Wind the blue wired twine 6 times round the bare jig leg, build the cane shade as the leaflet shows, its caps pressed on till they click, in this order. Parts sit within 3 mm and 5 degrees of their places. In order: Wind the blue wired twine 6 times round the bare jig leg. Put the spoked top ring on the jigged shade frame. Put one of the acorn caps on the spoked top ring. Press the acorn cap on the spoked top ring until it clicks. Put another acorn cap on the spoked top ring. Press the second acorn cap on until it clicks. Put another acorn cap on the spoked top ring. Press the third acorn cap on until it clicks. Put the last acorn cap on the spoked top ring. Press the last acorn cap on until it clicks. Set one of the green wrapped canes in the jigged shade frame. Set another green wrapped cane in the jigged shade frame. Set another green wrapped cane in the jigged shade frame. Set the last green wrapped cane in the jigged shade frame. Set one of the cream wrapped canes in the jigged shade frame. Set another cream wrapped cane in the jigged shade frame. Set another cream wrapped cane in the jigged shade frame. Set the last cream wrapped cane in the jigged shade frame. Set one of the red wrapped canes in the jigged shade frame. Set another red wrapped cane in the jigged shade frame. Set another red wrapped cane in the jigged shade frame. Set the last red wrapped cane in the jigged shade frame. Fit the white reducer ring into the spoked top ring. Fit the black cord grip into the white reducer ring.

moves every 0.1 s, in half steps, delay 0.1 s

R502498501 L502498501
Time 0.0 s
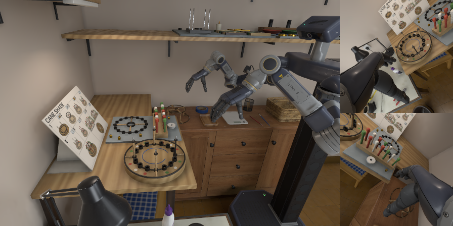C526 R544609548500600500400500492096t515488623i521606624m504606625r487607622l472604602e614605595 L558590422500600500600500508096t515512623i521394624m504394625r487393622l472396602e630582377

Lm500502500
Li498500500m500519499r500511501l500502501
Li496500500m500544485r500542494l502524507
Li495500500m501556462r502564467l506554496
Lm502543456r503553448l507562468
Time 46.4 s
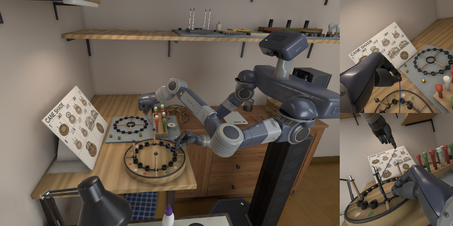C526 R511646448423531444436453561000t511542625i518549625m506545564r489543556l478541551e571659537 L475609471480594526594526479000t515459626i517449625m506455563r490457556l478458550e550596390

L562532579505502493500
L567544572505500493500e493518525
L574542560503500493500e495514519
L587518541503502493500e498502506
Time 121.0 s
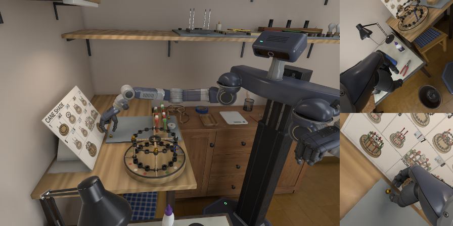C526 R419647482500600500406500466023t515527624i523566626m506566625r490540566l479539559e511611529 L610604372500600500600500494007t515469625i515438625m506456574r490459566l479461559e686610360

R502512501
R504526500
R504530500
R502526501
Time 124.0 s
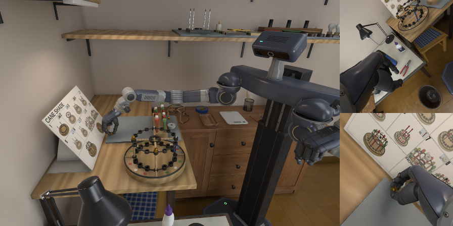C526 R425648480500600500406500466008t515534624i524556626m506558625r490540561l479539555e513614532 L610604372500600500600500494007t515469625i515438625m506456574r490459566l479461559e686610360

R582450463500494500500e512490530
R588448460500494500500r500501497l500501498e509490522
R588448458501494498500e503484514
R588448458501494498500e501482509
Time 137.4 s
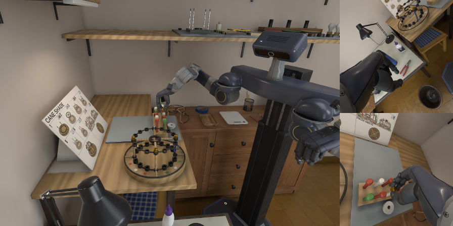C526 R491621499500600500409500541007t515534624i524557626m506555625r490542556l478542551e535582562 L610604372500600500600500494007t515469625i515438625m506456574r490459566l479461559e686610360

R487496437499466502500e471496474
R487494437500464500500e471498474
R487494437498464499500
R487494437497466501500
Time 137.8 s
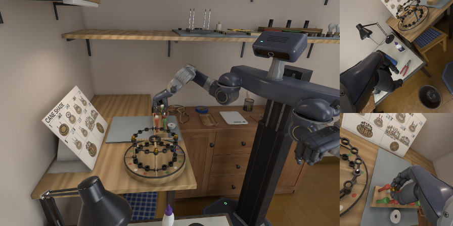C526 R487620484500600501401500515007t515534624i524557626m506555625r490542556l478542551e529582556 L610604372500600500600500494007t515469625i515438625m506456574r490459566l479461559e686610360

R487494437499466502500
R487494437500464500500
R487496439500466500500
R489496445499470502500e478504474
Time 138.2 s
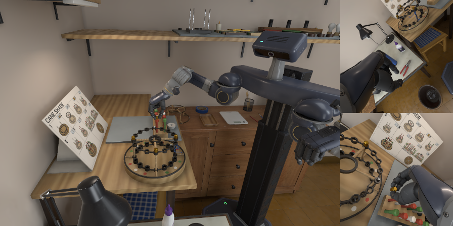C526 R484619470500600500401500488006t515534624i524557626m506555625r490542556l478542551e522584549 L610604372500600500600500494007t515469625i515438625m506456574r490459566l479461559e686610360

R492496454497474501500e483502477
R496502471498482499500
R499510487500490500500
R500508496
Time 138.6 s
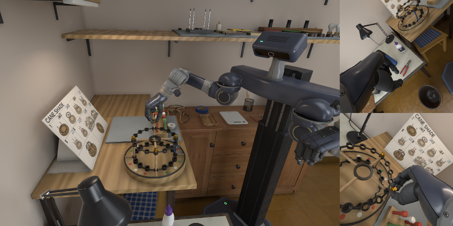C526 R482619461500600500404500472006t515534624i524557626m506555625r490542556l478542551e519585545 L610604372500600500600500494007t515469625i515438625m506456574r490459566l479461559e686610360

hold
hold
R503502503
R503508503
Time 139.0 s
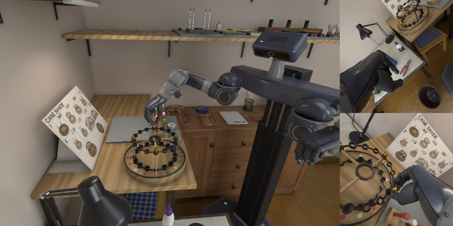C526 R482620461500600500404500471006t515534624i524557626m506555625r490542556l478542551e519585545 L610604372500600500600500494007t515469625i515438625m506456574r490459566l479461559e686610360

R503510503
R503512503
R504514501
R502512501
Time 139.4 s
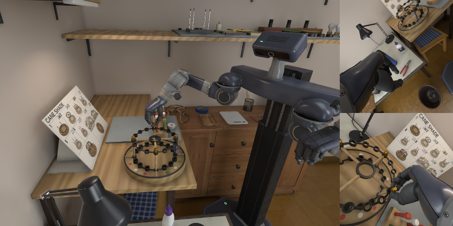C526 R482623461500600500404500471006t515534624i524557626m506555625r490542556l478542551e519587546 L610604372500600500600500494007t515469625i515438625m506456574r490459566l479461559e686610360

R502506501
hold
hold
Rt500510497i499493497m500496498r500501500
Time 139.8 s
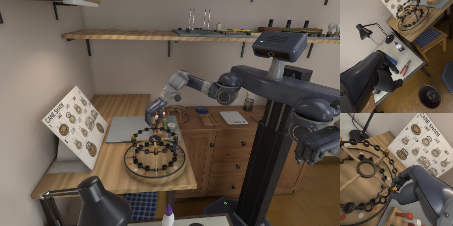C526 R482624461500600500404500471006t515534624i524557626m506555625r490542556l478542551e519588546 L610604372500600500600500494007t515469625i515438625m506456574r490459566l479461559e686610360

Rt500503499i500498499m500499499
Rt500499500i500501500m500501500r500499500
Rt500498500i499503500m500502500r500499500
Rt500497500i500504500m500503500
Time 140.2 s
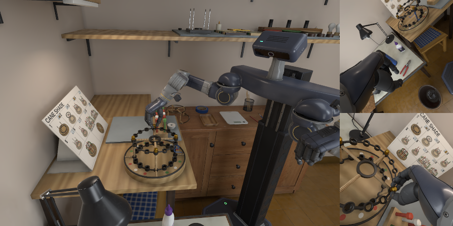C526 R482624461500600500404500471010t515532624i524558626m506556626r490542556l478542551e519588546 L610604372500600500600500494007t515469625i515438625m506456574r490459566l479461559e686610360

Rt500496500i500504500m500504500
Rt500493500i500508500m500511500r500500503l500498504
Rt500497500i500506500m500508500r500499503l500499503
Rr500499507l501498506
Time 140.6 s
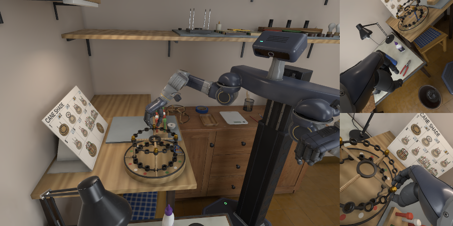C526 R482624461500600500404500471024t515527624i524565625m506565626r490541559l478541554e519588546 L610604372500600500600500494007t515469625i515438625m506456574r490459566l479461559e686610360

Ri500501500l500500503
R501496503l500500503
R501482503r500500502l500500502
R499468502r500500502
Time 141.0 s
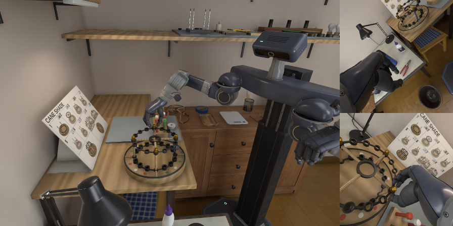C526 R482623461500600500404500471024t515527624i524567625m506566626r490540564l478540557e519587546 L610604372500600500600500494007t515469625i515438625m506456574r490459566l479461559e686610360

R491474496r500500502
R483486494l501500501e495492492
R479498494r500500501e496494494
R482506496l501499501
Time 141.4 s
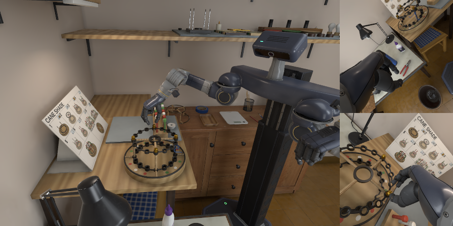C526 R479619460500600500404500471024t515527624i524567625m506566626r490540566l479540559e518585544 L610604372500600500600500494007t515469625i515438625m506456574r490459566l479461559e686610360

R492510499
R499512502
R501514503
R501518503
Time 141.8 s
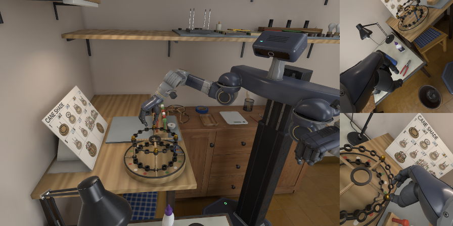C526 R478621460500600500404500471024t515527624i524567625m506566626r490540566l479539559e517586543 L610603372500600500600500494007t515469625i515438625m506456574r490459566l479461559e686610360

hold
R499516502t501500501
hold
Rt501499501
Rt502497501i500502500m500502500
R499508502
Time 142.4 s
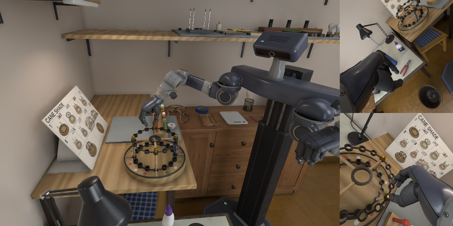C526 R478621459500600500404500471024t514528624i524567625m506567626r490540566l479539559e517586543 L611604372500600500600500494007t515469625i515438625m506456574r490459566l479461559e686610360

R499500502t502496501
R501484503
R505470504t502497500e498502499
R509476510499494502500t500500499e502514507
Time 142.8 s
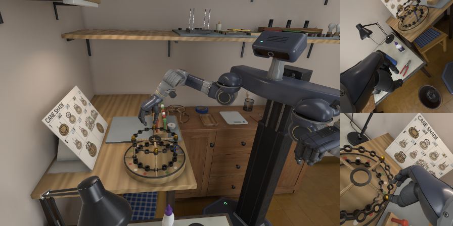C526 R477618460500600500404500471029t516524625i524568625m506568626r490540566l479539559e517586543 L610604372500600500600500494007t515469625i515438625m506456574r490459566l479461559e686610360

R514490520499488502500e508526518
R520502533500480500500t499501500e521530536
R524508543500472500500
R530508550498468499500
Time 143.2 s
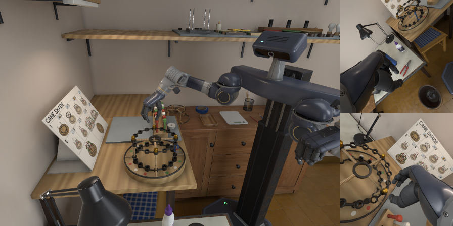C526 R481618466500600500410500457029t516525625i524568625m506568626r490540566l479539559e522592550 L610604372500600500600500494007t515469625i515438625m506456574r490459566l479461559e686610360

R532506552498466499500
R532506551500464500500
R532506551500466500500
R532504551501466498500e548534537 L502500501
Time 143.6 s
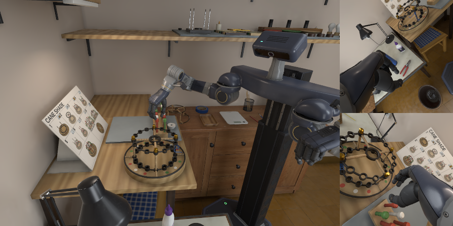C526 R488619477499600499424499435029t515525625i524568625m506568626r490540566l479539559e532603561 L610603372500600500600500494007t515469625i515438625m506456574r490459566l479461559e686610360

R530504550501466498500
R527504542500472500500
R521506534500478500500
R515514523501484498500
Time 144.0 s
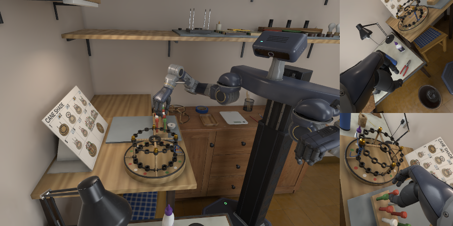C526 R494620486499600499440499420029t515525625i524568625m506568626r490540566l479539559e541609566 L610603372500600500600500494007t515469625i515438625m506456574r490459566l479461559e686610360

R508518514501490498500
R504512506
hold
hold
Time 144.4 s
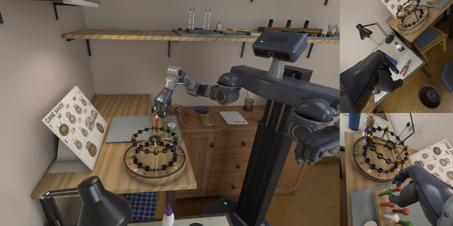C526 R495623488500600500444500417029t515525625i524568625m506568626r490540566l479539559e543612566 L610604372500600500600500494007t515469625i515438625m506456574r490459566l479461559e686610360

hold
R503514503
R503530503
R504534501e516518504
R504528501
